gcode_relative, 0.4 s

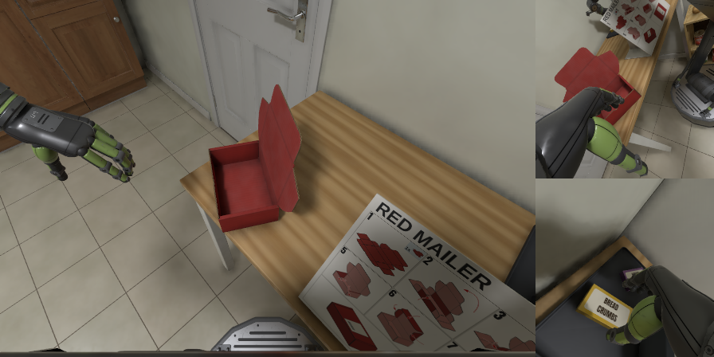R 262 -714 878, 1 0 -100, -59 -81 -1, 76, tips 15 3 125, 21 94 127, 4 94 125, -12 96 122, -28 96 106. L 380 321 1035, -1 -1 -100, 1 100 -1, 96, tips 16 13 123, 21 -106 124, 4 -106 126, -13 -107 122, -27 -101 104. Base. Head 0 54. Camera 94 -1 1419, 59 0 -81, 0 -100 0

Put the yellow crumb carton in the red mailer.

T1 G91 G1 X0.7 Y1.2 Z-0.4 A0.0 B0.0 C0.0 S77.3
T1 M100 (thumb) -0.1 5.4 0.1
T1 M100 (index) -0.6 1.1 -0.1
T1 M100 (middle) 0.0 -1.5 0.0
